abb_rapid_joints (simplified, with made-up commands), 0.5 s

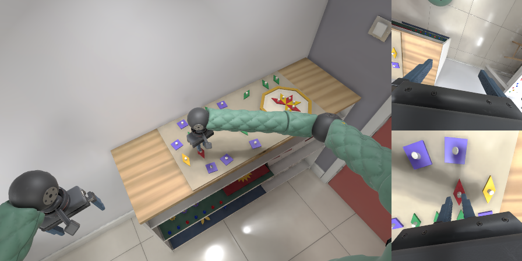R joints 51 31 -62 99 58 -100 54, 763 -89 53, 0 0 -100, -5 100 0, 23. L joints 82 72 -75 122 92 -97 50, 627 398 322, 0 0 -100, 0 100 0, 110. Torso joints 799. Base. Camera 263 186 990, 51 -26 -82, -55 -83 -8
T_ROB_R: MoveAbsJ [51.3,30.7,-61.7,98.9,58.0,-99.7,54.1], v10, fine, tool0;
T_ROB_R: g_MoveTo 22.8;
T_ROB_L: MoveAbsJ [81.8,72.5,-74.8,122.4,91.6,-97.5,49.7], v10, fine, tool0;
T_ROB_L: g_MoveTo 110.0;
Set_torso [799.2];
Set_base [0.0,0.0,0.0];

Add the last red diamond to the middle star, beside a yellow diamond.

T_ROB_R: MoveAbsJ [51.2,30.0,-62.0,98.3,57.5,-99.2,54.0], v20, fine, tool0;
Set_base [0.0,0.1,0.1];
